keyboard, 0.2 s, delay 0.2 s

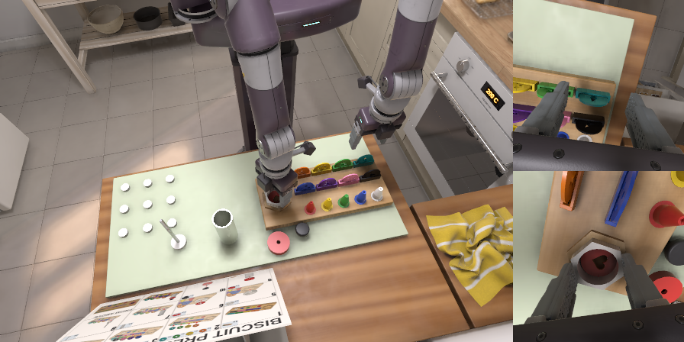R 8 708 371, 0 100 -1, 65 0 -76, 55. L 251 660 494, -2 99 12, 98 0 18, 69. Base. Camera 776, -5 85 53, 100 6 0

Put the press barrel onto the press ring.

R> a22 r27 s16 z13
